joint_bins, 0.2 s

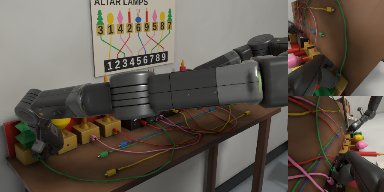R joints 90 13 -110 71 73 -19 -28, 627 58 33, 61 -1 -79, 1 100 0, 1, tips 14 36 124, 16 59 125, 6 45 63, -10 43 56, -22 42 51. L joints 85 45 -100 29 133 -59 -145, 651 512 33, 63 27 -73, 10 90 42, 1, tips 15 -35 124, 17 -57 126, 7 -45 63, -10 -43 56, -22 -42 51. Torso joints 262. Base. Camera -154 809 469, 70 -64 -30, -68 -74 -1

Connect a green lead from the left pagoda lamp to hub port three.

129 128 128 128 129 127 127 5 127 125 129 127 131 129 128 128 128 128 128 128 128 128 128 129 130 127 132 127 129 131 4 127 135 130 127 121 130 128 128 128 128 128 128 128 128 128 128 128 128 128
